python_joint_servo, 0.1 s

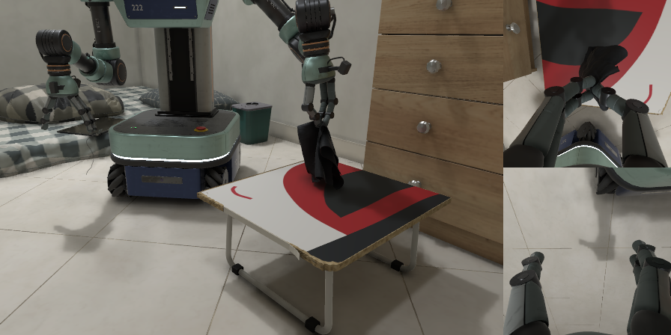R joints -13 0 128 0 -115 -90, 328 -238 297, 0 0 -100, 0 100 0, 126, tips 0 -75 146, 12 74 147, -12 74 147. L joints 13 44 96 36 -107 140, 462 493 367, 1 15 -99, 74 -66 -9, 0, tips 0 15 143, 12 4 145, -12 3 144. Torso joints 194. Camera 1352 424 559, -94 -10 -34, -11 99 0
right.servo_j([-0.221, 0.002, 2.234, 0.002, -2.009, -1.570])
right.gripper.move(0.126)
right.move_thumb(0.000, -0.075, 0.146)
right.move_index(0.012, 0.074, 0.147)
right.move_middle(-0.012, 0.074, 0.147)
left.servo_j([0.225, 0.768, 1.682, 0.630, -1.871, 2.438])
left.gripper.move(0.000)
left.move_thumb(0.000, 0.015, 0.143)
left.move_index(0.012, 0.004, 0.145)
left.move_middle(-0.012, 0.003, 0.144)
torso.move(0.194)

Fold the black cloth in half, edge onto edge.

left.servo_j([0.301, 0.615, 1.590, 0.445, -1.926, 2.347])
left.move_thumb(0.000, -0.003, 0.135)
left.move_index(0.012, 0.018, 0.136)
left.move_middle(-0.012, 0.016, 0.136)
